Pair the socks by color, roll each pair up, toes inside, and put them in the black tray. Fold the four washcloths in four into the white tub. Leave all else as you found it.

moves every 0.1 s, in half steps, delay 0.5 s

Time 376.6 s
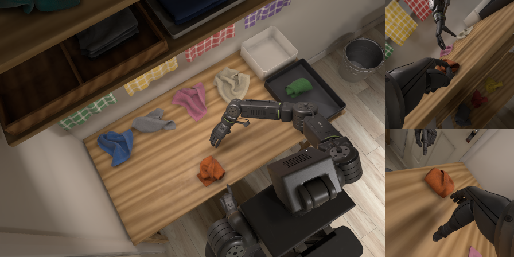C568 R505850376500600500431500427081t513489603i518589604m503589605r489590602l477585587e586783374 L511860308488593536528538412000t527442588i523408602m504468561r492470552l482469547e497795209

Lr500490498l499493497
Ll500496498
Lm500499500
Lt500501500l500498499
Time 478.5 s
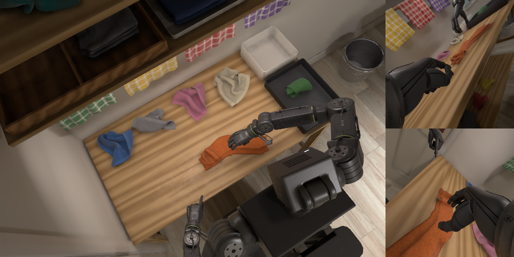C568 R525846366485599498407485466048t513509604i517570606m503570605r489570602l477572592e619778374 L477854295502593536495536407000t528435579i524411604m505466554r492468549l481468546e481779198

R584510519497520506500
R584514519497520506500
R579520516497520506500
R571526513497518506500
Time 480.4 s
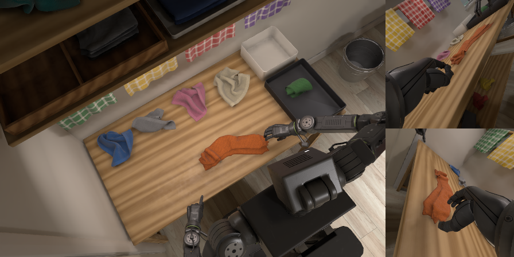C568 R565853376474597500403474501048t513509604i517570606m503570605r489570602l477572592e651769356 L477854295502593536495536407000t528435579i524411604m505466554r492468549l481468546e481779198

R480526496501500492500t500502500i500498500m500499500r500499500l500499500 L526500515
R478530495501500492500t500507499i500495499m500497499 L530500518
R480532498499500492500t500502500i500499500m500499500l500499500 L530500516
R482534496499500492500t500498500 L530500516
R486534496501500492500i500501500 L533500514500498500500
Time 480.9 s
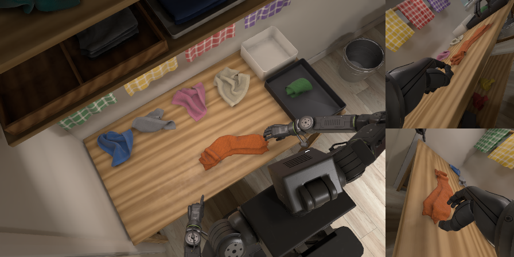C568 R564854376475597500403475501043t513512604i517568606m503568606r489567602l477568592e650770357 L478854296502593536495536407000t528435579i524411604m505466554r492468549l481468546e480779199

R490534497501500494500 L533500514
R494530497501498494500 L532500516
R496526498499500494500e478506515 L532500516
R498518498t500502500i500498500m500498500r500498500l500498500e482502516 L532502518
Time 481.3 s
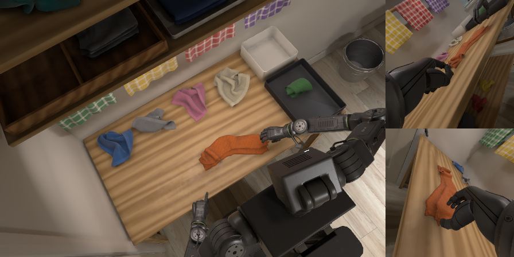C568 R561859375479598500402479501036t513516604i517565605m503566605r489566602l477568592e645772360 L483854299502593536495536407000t528435579i524411604m505466554r492468549l481468546e469777204

R498512500500500498500t500505500r500494500l500494500e489504505 L532502516
R498504498500500502500t500502500m500498500r500498500l500498500e499508494 L532502516
R496500498t500502500i500498500r500495500l500495500e503512488 L532500516
R496500498501500504500t500507499i500495499m500497499r500496500l500496500e506514485 L532502516
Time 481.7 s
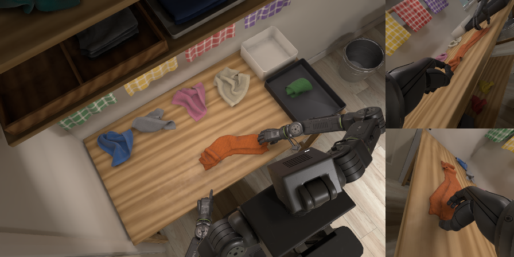C568 R559866374483599500401483500041t513513604i517566605m503566605r489566602l477568592e641775363 L489855302501593536496536407000t528435579i524411604m505466554r492468549l481468546e466778208

R494500499501500506500t501513498i500493499m500496499r500496500l500496500e504516482 L532502516
R494500499501500506500t501514497i500492499m500495499r500497500l500497500e504516480 L532502516
R496500500499500506500t501511497i500494499m500495499r500497500l500497500 L532502516502498498500
R496498498501500506500t500507498i500495499m500495499r500496500l500496500 L532502516
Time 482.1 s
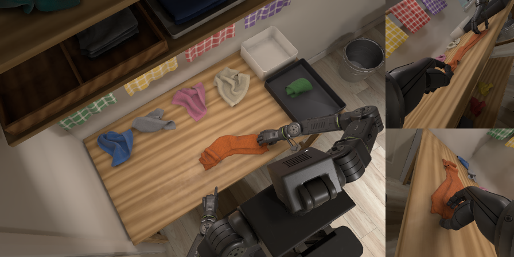C568 R558868374484599500401484501036t513516604i517564605m503564605r489563602l477564592e638776364 L494855306501593536496536407000t528435579i524411604m505466554r492468549l481468546e466782211

R496498498501500508500t500505499i500496499m500496500r500496500l501496500 L532502516
R496498498501500508500i500497500m500497500r500497500l501496500 L532502516500500500500
R496500500501500510500t500503500i500497500m500497500r500497500 L530504518
R496500500501500512500t500503500i500497500m500497500r500497500l500497500 L532504516
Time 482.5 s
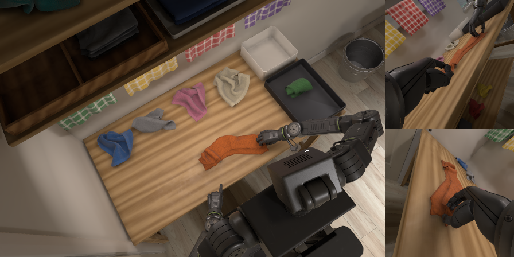C568 R557868375481598500402481500016t514529602i517556604m503559604r489558602l476559592e639778361 L500855309501593536496536407000t528435579i524411604m505466554r492468549l481468546e467786213

R496500498500500514500i500497500m500497500r500497500l500497500 L530504516
R496500498500500514500t500504499i500496499m500497500r500497500l500497500 L532504516
R496500498500500518500i500496499m500497500r500497500l500497500 L530504516e516522518
R496500500502500520500t500504499i500495499 L532504518e516522520
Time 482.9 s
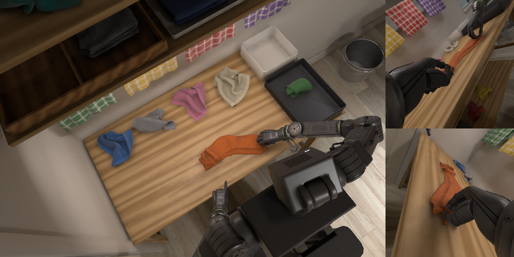C568 R556868374477597500403477500006t514534601i517551604m503554604r489553602l477554592e640781357 L505856312501593537497537407000t528435579i524411604m505466554r492468549l481468546e471790215

R498502500501500526500t500505499m500498500r500498500l500498500 L530504518500498500500e518522518
R500502500502502529500i500495499r500498500 L530504516
R500502498501502522500t500506498i500494498m500498499l500498500 L519502510
Rt500506498m500497499r500498500l500498500
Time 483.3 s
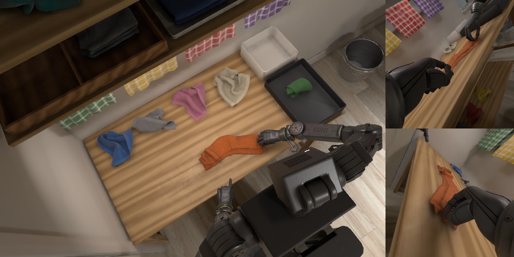C568 R555868374469595500405469500002t514536601i517550604m503551604r489549603l477551592e641786351 L511857315501593536497536407000t528435579i524411604m505466554r492468549l481468546e474794218

Ri499493498
hold
Rt500507498r500499500l500499500
Ri500493498m500498500
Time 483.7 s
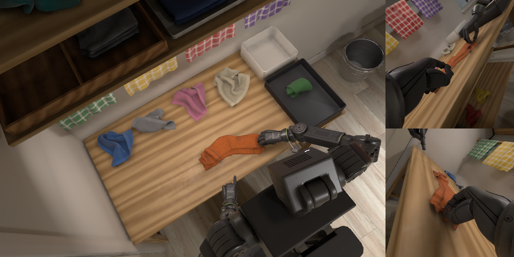C568 R554868375455589500411455500001t514536602i518549605m503549604r489547603l477549592e640793343 L516858319501593536497536407000t528435579i524411604m505466554r492468549l481468546e477798221

hold
Rt500508497i500492498r500498499l500499500
Ri499491497m500497499l500498500 L498500498
hold
Rt500509496r500499500
Rm501497499
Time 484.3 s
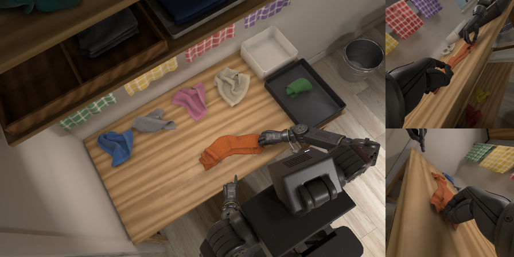C568 R554868374452588500412452500000t514536603i518549605m503548604r489545603l477546592e639795340 L516858319501593536497536407000t528435579i524411604m505466554r492468549l481468546e478799222

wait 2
Rm500497499
Re497506490
Re495512479
R500498498501500508500i500491497 L510502503
R500500498500500514500 L519502510
R500500500500500514500 L526504515
L530504518
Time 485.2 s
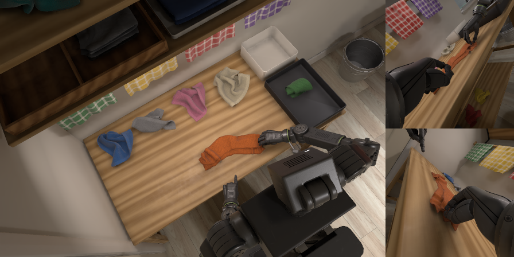C568 R554868374452588500412452500000t514536603i517549605m504547605r489543602l477544592e639795340 L516858319501593536497536407000t528435579i524411604m505466554r492468549l481468546e478799222

R498496500500500498500 L530506518
R496494500500500486500 L530506520
R494488499501498476500 L528506520
R492486497500498466500 L528506520
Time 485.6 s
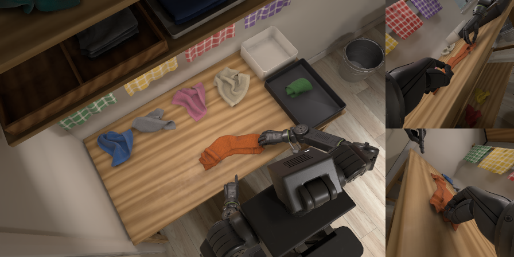C568 R554868374449586500414449500000t514536603i517549605m504546605r489543602l477544592e638797336 L517858320501593536497536407000t528435579i524411604m505466554r492468549l481468546e479799222

R490482497501498462500 L530504520502498500500
R488482499499500460500e510420612 L528506520
R490484499501500462500e491414624 L524506519
R496486500500500468500 L520504517
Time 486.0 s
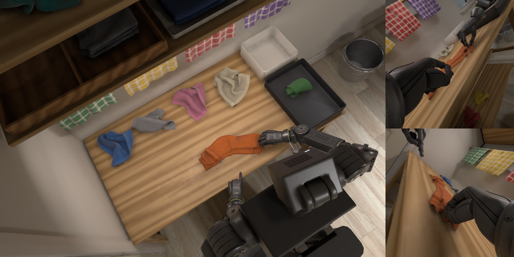C568 R554867375448586500414448500000t514536603i517549605m504546605r489542602l477544592e638797336 L523859323501593536498536407000t528435579i524411604m505466554r492468549l481468546e483803226

R498486498498500471500e473432587 L518504514
R495486495498500469500e478468548 L520504515e511510522
R488486497498500464500 L524504517
R486490498501500460500 L526504521
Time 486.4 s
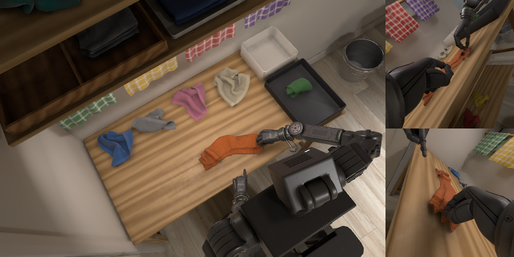C568 R552865374468595500405468499000t514535603i517548605m504546605r489542602l477544592e641788349 L528860327500593537498537407000t528435579i524411604m505466554r492468549l481468546e488806229

R486490502501502458500 L525506523
R484490502501500458500 L523506525
R482492500501500458500 L523506525500498498500
R480492498499500458500 L521506525
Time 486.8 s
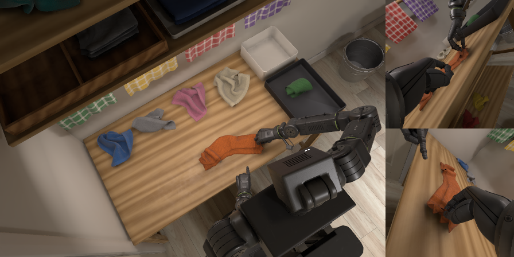C568 R552863374486599500401486498000t514535603i517548605m504546605r489542602l477544592e637776365 L531861331500593537498537407000t528435579i524411604m505466554r492468549l481468546e491808232

R478494497499500458500 L521504525
R478496497501498458500 L521504525
R480498498501498458500e424512525 L519504527
R480500498501498458500e420508524 L517504526
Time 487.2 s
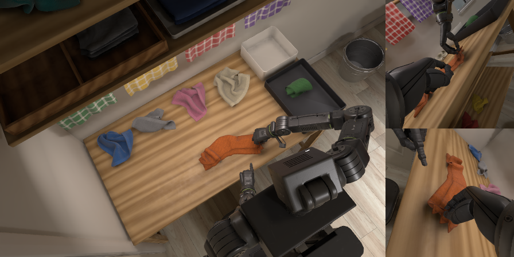C568 R551862374508600501400508499000t514535603i517548605m504546605r489542602l477544592e632779367 L535862334500593537498537407000t528435579i524411604m505466554r492468549l481468546e495810236

R480502500499500458500t501511496 L513504526
R480506498499500458500e411506517 L511502522
R482508498499500460500e407498517 L508502515
R484508498501498462500i500491497r500499500l500499500e409492515 L505500509
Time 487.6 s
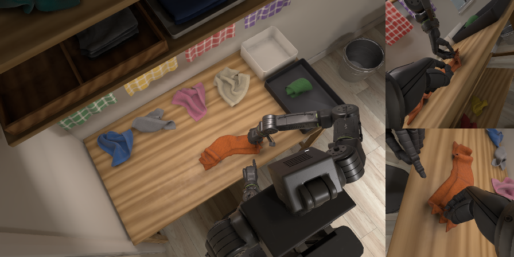C568 R548861375536593501407536499000t514535603i517548605m504546604r489542602l477544592e621783370 L539864340500593537499537407000t528435579i524411604m505466554r492468549l481468546e499812241

R486508498500498464500e414488511
R490508499502498470500e427490507
R494508497501500476500m500497499e443492503
R496504498e466494502
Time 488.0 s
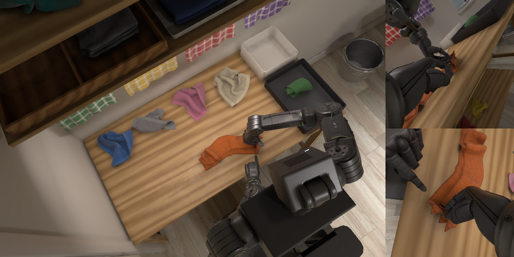C568 R545861375558581501419558498000t514535603i517548605m504546604r489542602l477544592e607784373 L542864345500593537499537407000t528435579i524411604m505466554r492468549l481468546e502813245

R498502498501500494500
hold
hold
R492500499 L500500498
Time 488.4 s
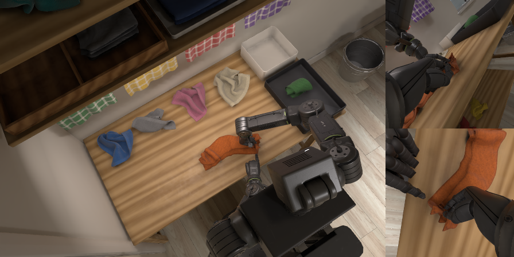C568 R543863375575566502434575498000t514535603i518548605m504546604r489542602l477543592e592783375 L542865346501593537499537407000t528435579i524411604m505466554r492468549l481468546e503813247

R484500498e480496502
R478500497e471492502
R478500497500500502500e473490505
R484500498501500512500t500508497i499494498m500499499r500502500l500502500e499486510
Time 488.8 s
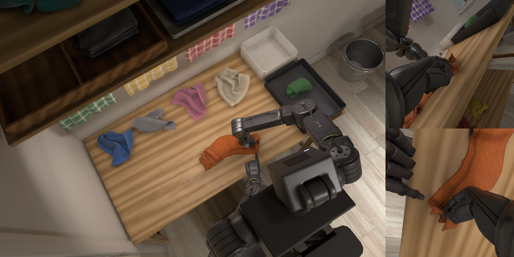C568 R543863374579562502438579498000t514535603i518547605m503545605r489542602l477543592e588782375 L542865346501593537499537407000t528435579i524411604m505466554r492468549l481468546e503813247

R492498499501500526500t499500500i499498499m500502500r500505500l500505500e531486514
R500498498500500534500t499495501i499501500m500504501r500507500l501505500e555486515
R502496498499500538500t499495501i500502500m500504501r500506500l500505500
R502498498499500538500t499495501l500504500
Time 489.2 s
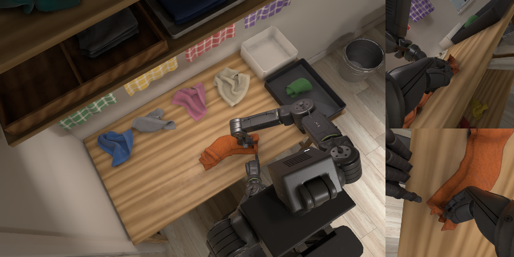C568 R541864374579562502438579498000t514535603i518547605m503545605r489542602l477543592e585781375 L542865346501593537499537407000t528435579i524411604m505466554r492468549l481468546e503813247

R502496498499500538500r500502500l500504500
R500496498500500536500i500501500
R502496498500500534500
R500496498500500532500
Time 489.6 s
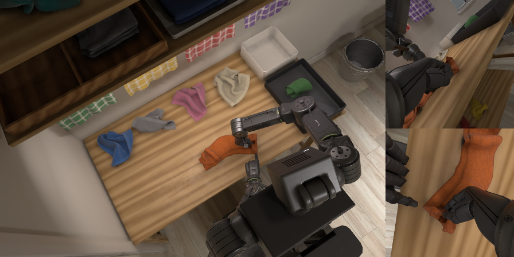C568 R538864374571571503429571498002t513533604i518548605m503547605r489546602l477547592e588779377 L542865346501593537499537407000t528435579i524411604m505466554r492468549l481468546e502813247

R500498498498500530500t500498500i500502500m500502500r500503500l500502500
R500498498498500532500
R498498498500500534500m500502500
R496498498500500534500t500497500i500503500m500503500r500503500l500503500
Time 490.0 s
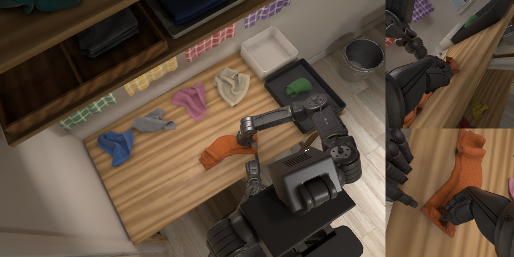C568 R538864374553585502415553497009t513528605i518550605m503550605r489550602l477552592e599778378 L542865346501593537499537407000t528435579i524411604m505466554r492468549l481468546e502813247

R494500497500500530500t500498500i500502500r500502500l500502500
R494500499501500526500t500496500i500504500m500504500r500504500l500504500
R492500499499500522500t500498500i500502500m500502500r500501500l500501500
R492500499500500518500t500495500i500505500m500505500r500505500l500505500
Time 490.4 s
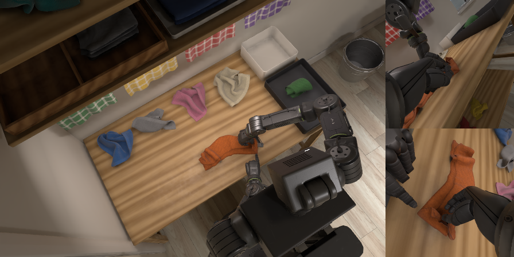C568 R537864374536593501407536497012t512527605i518551605m503551605r489552602l477554592e608778377 L542865346501593537499537407000t528435579i524411604m505466554r492468549l481468546e502813247

R492502497500502516500t500499500i500502500m500502500r500501500l500502500
R492502497500500514500t500495500i500505500m500505500r500505500l500506500
R492502497501500512500m500504500l500504500
hold
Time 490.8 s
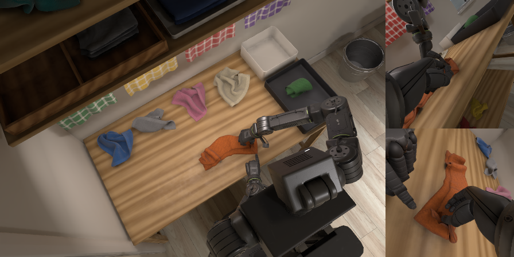C568 R536864374519598501402519497016t512525605i518554605m503554605r489555602l477556592e615778375 L542865346501593537499537407000t528435579i524411604m505466554r492468549l481468546e502813247

hold
R498498498
hold
hold
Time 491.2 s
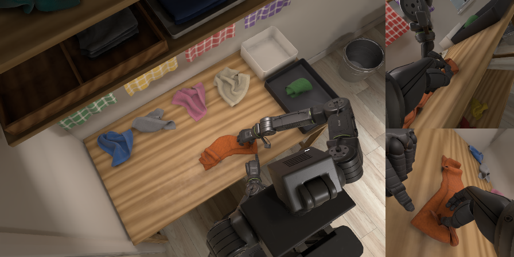C568 R534864374507600500400507497025t512521605i518558605m503559605r489559602l477561592e617779374 L542865346501593537499537407000t528435579i524411604m505466554r492468549l481468546e502813247

hold
L497498506
L494498513
L491502525
L488508531
L490518531
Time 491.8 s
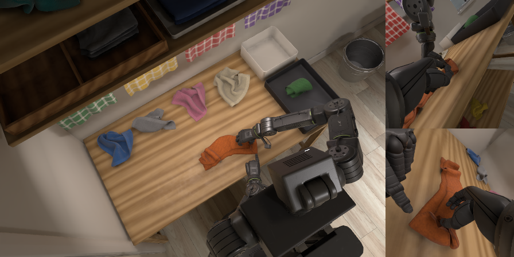C568 R533864374504600500400504497032t512517605i518561605m503562605r489562602l477564592e617779374 L542865346501593537499537407000t528435579i524411604m505466554r492468549l481468546e502813247

L493524527
L494528519
L496530514e507502521
L497526506e506500515
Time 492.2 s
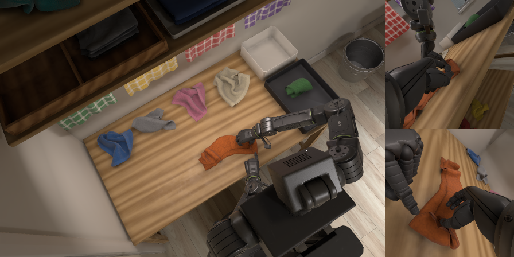C568 R533864374504600500400504497032t512517605i518561605m503562605r489562602l477564592e617779374 L542865349501593537499537407000t528435579i524411604m505466554r492468549l481468546e502813249

R500498498500500502500 L498520502e507500511
R500492498500500504500 L500512498e505500505
R502484498499500508500
R506472497501500512500 Li501497498
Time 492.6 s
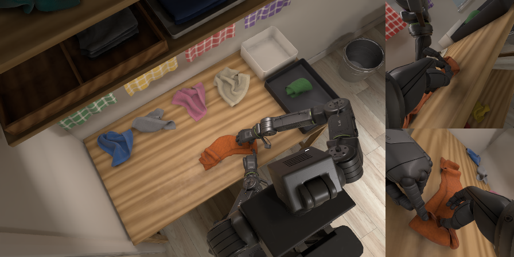C568 R533864374504600500400504497032t512517605i518561605m503562605r489562602l477564592e617779374 L540869354501593537499537407000t528435579i524411604m505466554r492468549l481468546e503814253

R512466498500498516500 Li501496497
R520464498500498518500 Li501496497
R526468499500498518500 Li501496496
R532472500500498518500 Li501496495
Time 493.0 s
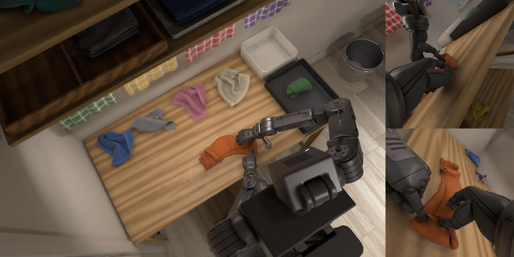C568 R533864374502600500400502497032t512517605i518561605m503562605r489562602l477564592e617779374 L540873355501593537499537407000t528435579i524411604m505466554r492468549l481468546e504814256

R534480500500498518500 L498498498i500497497
R536490500500498518500 Li500499500
R536500500498498518500 Li499503502
R532514502500500518500 Li500502502
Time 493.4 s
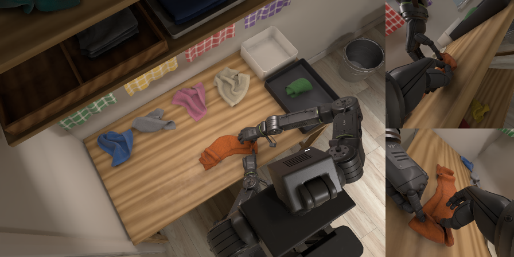C568 R536858375493600500400493496032t512517605i518561605m503562605r489562602l477564592e623776374 L540873355501593537499537407000t528435579i524409604m505466554r492468549l481468546e505814255

R526526503500500518500
R516536500500498518500
R508538497500498518500
R502536496499498512500
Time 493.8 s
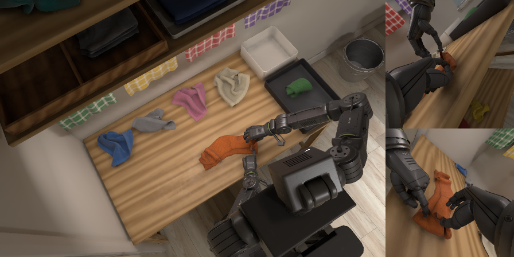C568 R541855375482598499402482494032t512517605i518561605m503562605r489562602l477564592e629770375 L540873355501593537499537407000t528435579i525406601m505466554r492468549l481468546e504814255

R499532496
R497526496
R497520496
R498512498
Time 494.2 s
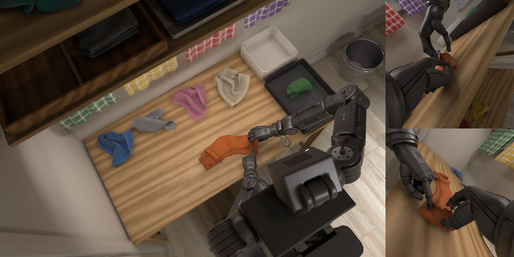C568 R545860376470596499405470494032t512517605i518561605m503562605r489562602l477564592e623765380 L540873355501593537499537407000t528435579i525407602m505466554r492468549l481468546e504814255

hold
hold
hold
hold
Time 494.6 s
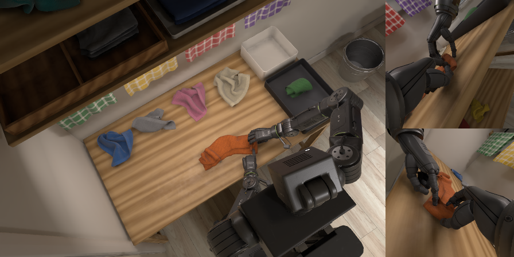C568 R545866376467594497406467494032t512517605i518561605m503562605r489562602l477564592e619768380 L540873355501593537499537407000t528435579i525407602m505466554r492468549l481468546e504814255

Rt501499500
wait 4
Rt500498500
hold
hold
R498500498500500496500t500501500i500499500m500499500r500497500l500497500
R496502498501500492500t500506499i500497499m500498499r500494500l500494500
R494502497500500496500t501510498i500494499m500497499
R492500497501500504500t501509498m500497499l500496500
R494498497501500510500t501510498i500494499m500496500r500498500
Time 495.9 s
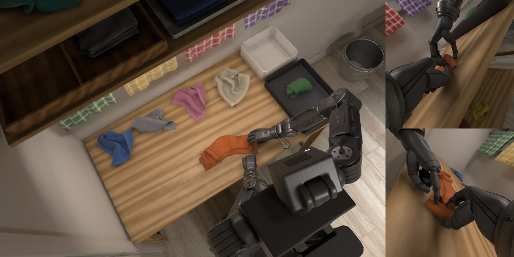C568 R545867376467594498406467494032t513517604i518561605m503562605r489562602l477564592e618770379 L540873355501593537499537407000t528435579i525407602m505466554r492468549l481468546e504814255

R496500498501500512500t499499502i500498501m500497501r500498500l500498500
R496500498500500516500t499497502i500498501m500497501
R496500498500500518500i500501500m500500501r500497500l500497500
R496500498500500520500t500506498i500497499m500497499r500495500l500495500
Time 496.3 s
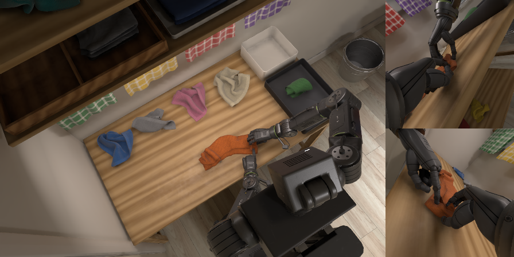C568 R544867376469595498405469494022t513524603i518557605m503560605r489556602l477558592e618770380 L540873355501593537499537407000t528435579i525407602m505466554r492468549l481468546e504814255

R496502498499500522500t501512496i499494498m500496498
R496502498499500524500t501514495i499492498m500495498 L498490498
R496500498499500522500t501509497 L499478496
R496498498 L499468488
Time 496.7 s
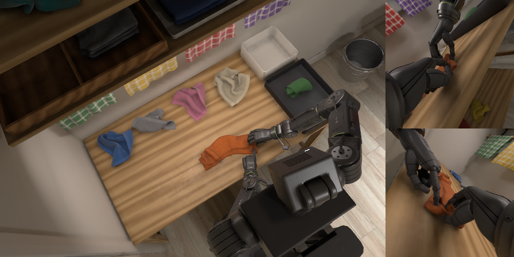C568 R543867376461592498408461494017t513525604i518554605m503556605r489554602l477556592e617771379 L540873355501593537499537407000t528435579i525408602m505466554r492468549l481468546e504814255

R494496497499500508500m500499500r500499500 L500462480
R494496497t501506498l500499500 L500466470
R494496497 L498472466
Rt501506498m500498500r500499500 L498482468
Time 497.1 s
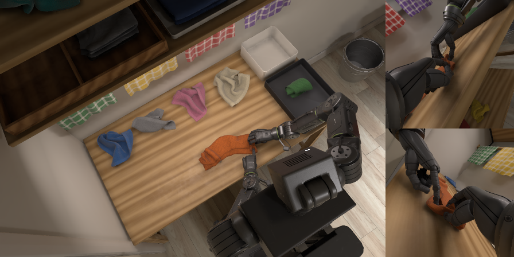C568 R542867376449586497414449494005t513534602i517551604m503552604r489550602l476551592e616775377 L540872355501593537499537407000t528435579i524408602m505466554r492468549l481468546e504814255

R496496498500500498500i500494499 L499490474
R496494498501500492500t501506498r500499500 L498496484
R496490500502500484500t501507498m500498499r500498500l501499500
R494486499501500472500i500493498
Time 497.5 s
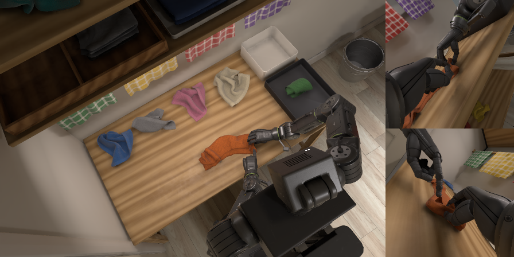C568 R542867375445584496417445494005t513534602i517551604m503552604r489549602l476551592e615777376 L540866351501593537499537407000t528435579i525408602m505466554r492468549l481468546e502814252

R492482499502500464500t501508498m500497500l500498500
R490480497503500460500m500497500 L498498498
R488480497503500460500t501509497r500499500 L494498497500498500500
R487482494501500460500i500492498m501497499r500498500l500499500 L490498499
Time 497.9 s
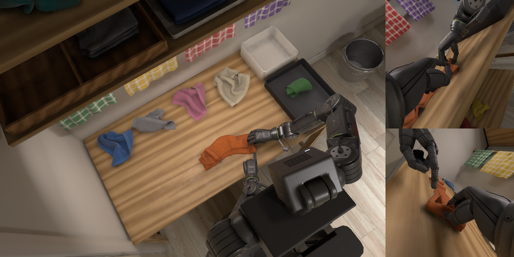C568 R541866375447585496415447494004t513534602i517551605m503551604r489549602l476550592e615776377 L540864347501593537499537407000t528435579i525408602m505466554r492468549l481468546e501813248

R485482492501498460500t501510497l500499500 L486498498
R485482494501498458500 L486498500
R486484498501500458500t501511496m500497499r500498500l500499500 L486498498
R486486502503502458500i499492497m500496498l500498500 L484500498502498500500
